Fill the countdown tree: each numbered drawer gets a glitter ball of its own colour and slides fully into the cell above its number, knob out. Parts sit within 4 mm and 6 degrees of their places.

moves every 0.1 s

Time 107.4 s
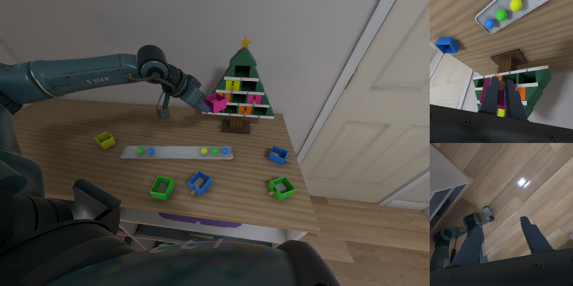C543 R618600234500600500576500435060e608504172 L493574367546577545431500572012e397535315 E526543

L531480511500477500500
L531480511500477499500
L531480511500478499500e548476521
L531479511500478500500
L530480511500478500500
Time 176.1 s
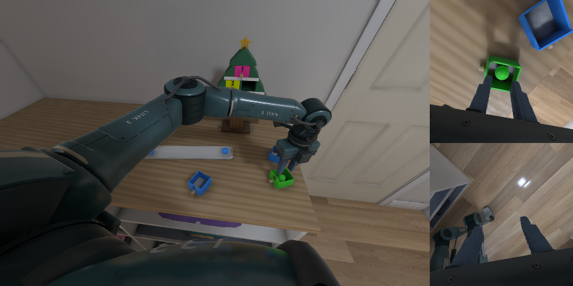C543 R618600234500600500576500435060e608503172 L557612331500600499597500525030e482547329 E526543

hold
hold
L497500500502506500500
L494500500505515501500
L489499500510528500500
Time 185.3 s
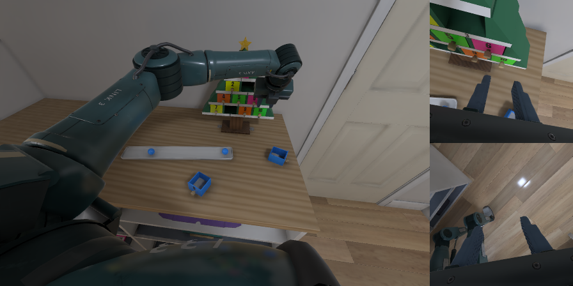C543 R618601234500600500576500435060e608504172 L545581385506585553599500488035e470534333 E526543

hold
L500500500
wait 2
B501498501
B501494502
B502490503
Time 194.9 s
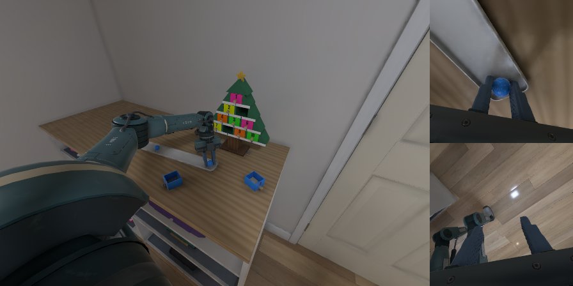C534 R615604204500600500558500419060e591507147 L492630388509597477593500536027e441559344 E540534

L497486502500499501500
L492479500
L484476494501498501500
L471478483502495501500
L459481472503493501500
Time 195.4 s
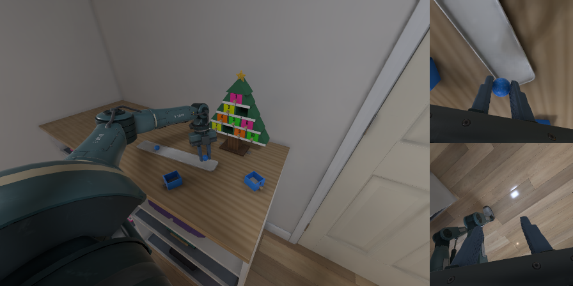C534 R615604204500600500558500419060e591507147 L485619385508598480592500540027e431554341 E540534

L452484466504492502500
L450485463504492502500
L454487465503492502500
L459491469502493502500
L470498478501495501500
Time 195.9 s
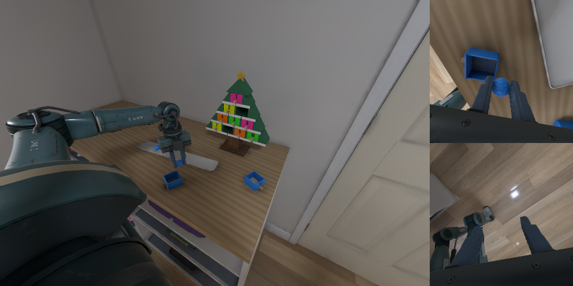C534 R615604204500600500558500419060e591507147 L461612367508599488585500553027e402548323 E540534

L481503486500496501500
L491503494
hold
hold
hold
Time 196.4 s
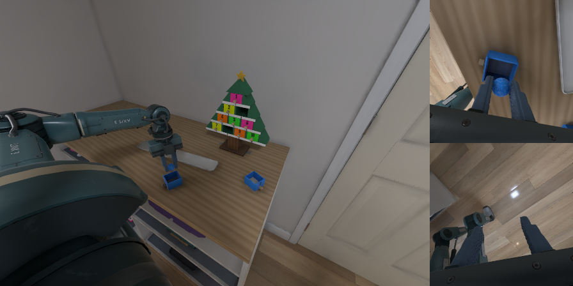C534 R615604204500600500558500419060e591507147 L456613364507599488583501556027e398547318 E540534

L500506498500501500500
L500512497
L500516496501501500500
L500516497
L500515498
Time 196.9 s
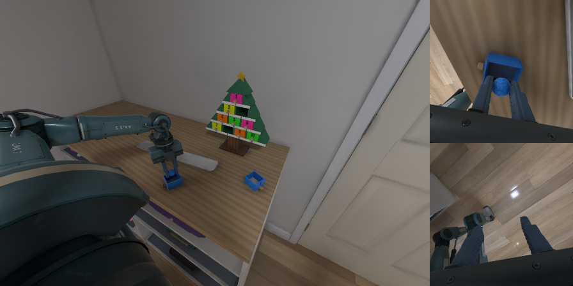C534 R615604204500600500558500419060e591507147 L455619362507599489584500555027e398547318 E540534

L500514499
L500516500
L500517500
L500514500
L500509500500500500504
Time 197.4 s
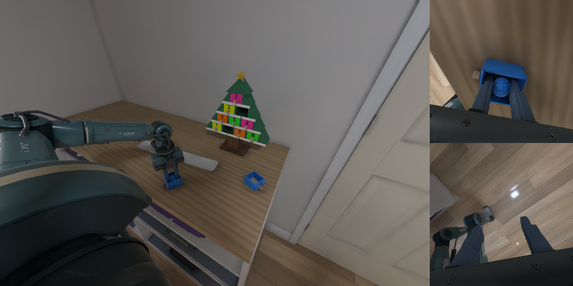C534 R615604204500600500558500419060e591507147 L455627362507599489584500555027e399548319 E540534

hold
hold
hold
L500500500
hold
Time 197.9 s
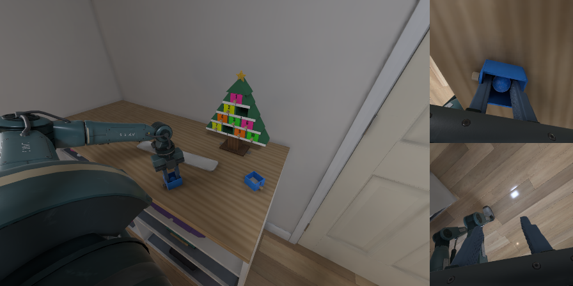C534 R615604204500600500558500419060e591507147 L456628362507599489584500554031e399548320 E540534

hold
hold
hold
L500495500
L500490500
L500483500
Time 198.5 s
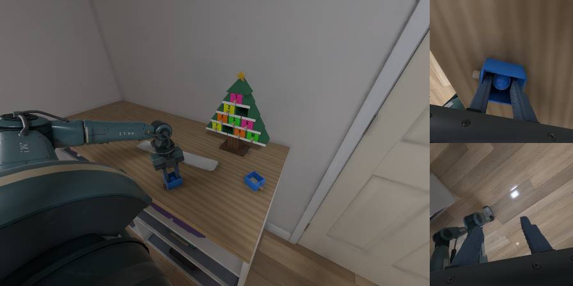C534 R615604204500600500558500419060e591507147 L456626362507599489584500554031e399548319 E540534

L500479500
L500481500
L500487499499499499500
L498491498498494498500
L494492495496486497500e492500491
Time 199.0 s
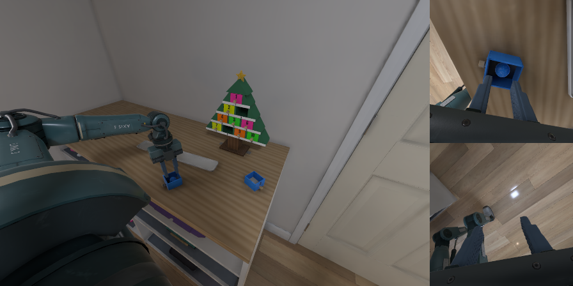C534 R615604204500600500558500419060e591507147 L455617362509599488582499558031e397547317 E540534

L489490490493473493500e484499480
L485488486491462489510e477497468
L481490485491455486500e474494456
L479495485492452484500e473494446
L478501486495451483500e476496440
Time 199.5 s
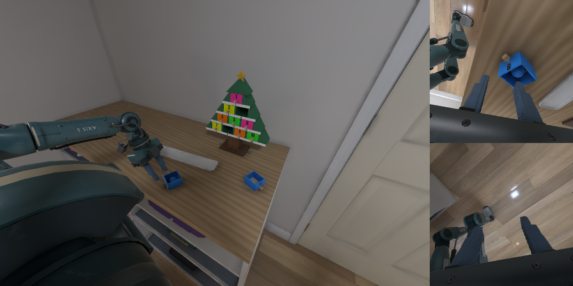C534 R615604204500600500558500419060e591507147 L447613355538592491525499597041e386545298 E540534

L479506489499453482500e481498437
L480511491502456483500e487499439
L482513494503460486500e493503448
L487510497503471490500e497503463
L492506499503482494500
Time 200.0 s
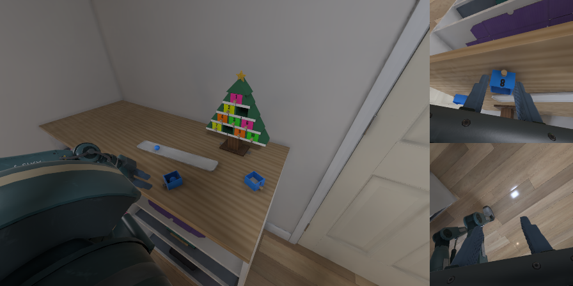C534 R615604204500600500558500419060e591507147 L437617351555578530452500588041e381545270 E540534

L497503499502491497500
L499501500
hold
hold
L505504503500501501485
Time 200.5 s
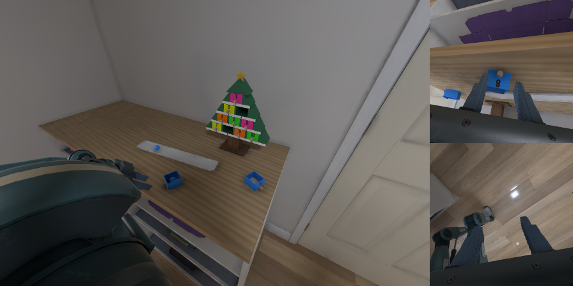C534 R615604204500600500558500419060e591507147 L436618350554576536445500584041e381545267 E540534

L510509507
L517515511
L521519514
L518519512
L513516509499499500500
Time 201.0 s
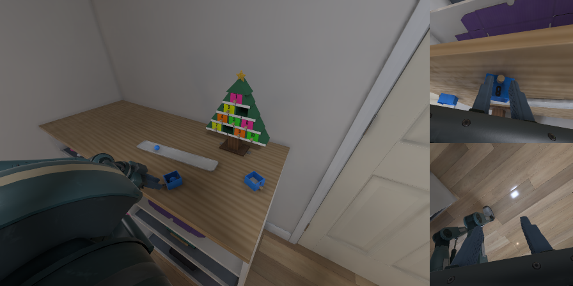C534 R615604204500600500558500419060e591507147 L444626356554577535446500584026e381545281 E540534

L508511505
L504507503500500501500
hold
hold
hold
L500500500500500500483
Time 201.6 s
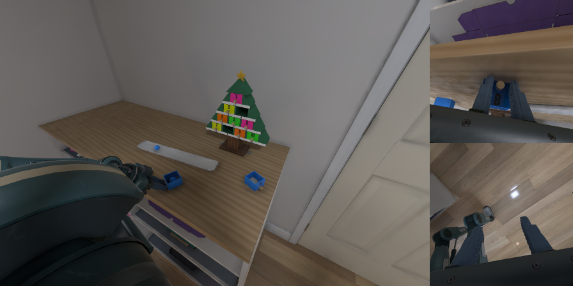C534 R615604204500600500558500419060e591507147 L447629358553577535446500584026e382545286 E540534

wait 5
L500500500500500500497
L500500500500500500497
L500500500500500500504
hold
hold
hold
hold
L503490501500499500500
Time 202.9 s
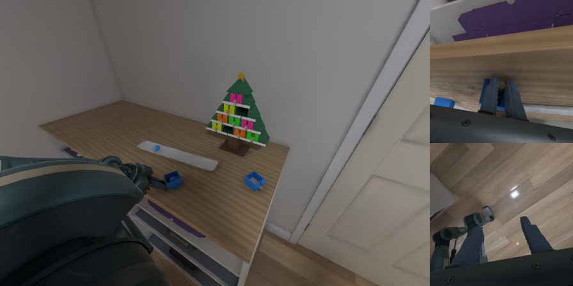C534 R615604204500600500558500419060e591507147 L447629358553577535446500584012e382545286 E540534

L508479503500498500500e500492498
L518471508500495500500e502488505
L528466514500492499500
L536466521500491499500
L540470525500490500500
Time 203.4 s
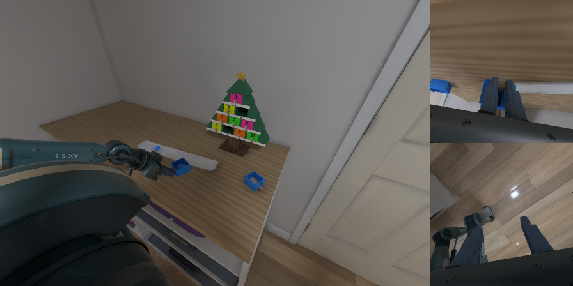C534 R615604204500600500558500419060e591507147 L458615364550577540437500578012e384540292 E540534

L542474529500489500500
L543477533500489499500
L542481535501489499500
L543485536501489499500
L543489538500489500500
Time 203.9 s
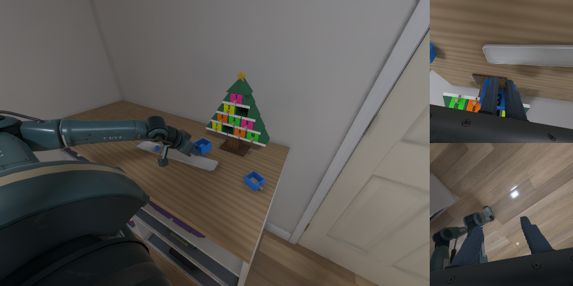C534 R615604204500600500558500419060e591507147 L481603381542577549424500565012e395546314 E540534

L543492539500489500500
L541497540501490500500
L539502541501492499500e545508536
L529505533500495499500
L517504522500497500500
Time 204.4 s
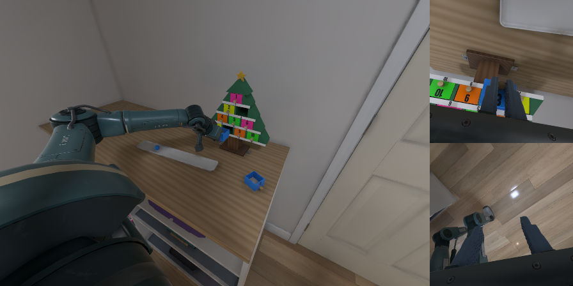C534 R615604204500600500558500419060e591507147 L501602401534577555415500552012e417551335 E540534

L506503509
hold
L500501500
hold
hold
L500501501
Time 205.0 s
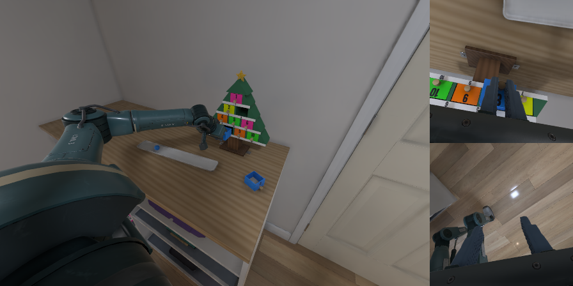C534 R615604204500600500558500419060e591507147 L503603404533577555414500551012e420552336 E540534

L501502503
L502502504
L502502504
L502502505
L502502505
